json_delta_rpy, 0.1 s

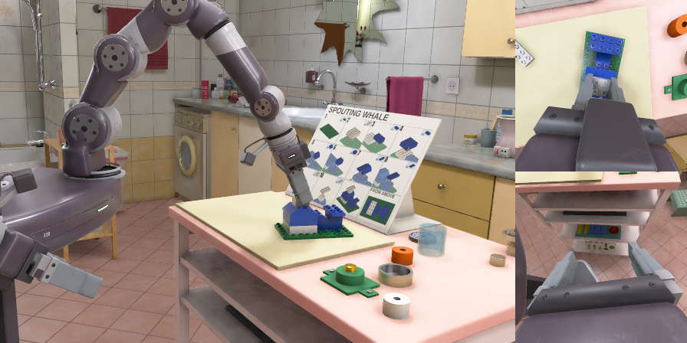R 272 -213 93, 42 70 -58, 87 -49 5, 94. L 498 322 97, 35 18 -92, 44 -90 0, 30. Base. Camera 692 -800 391, -25 94 -21, 96 26 2

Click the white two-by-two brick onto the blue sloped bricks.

{"right": {"position": {"x": 0.7, "y": 0.2, "z": -0.2}}, "left": {"position": {"x": 0.3, "y": -0.1, "z": 3.5}, "grip": 0.43}}
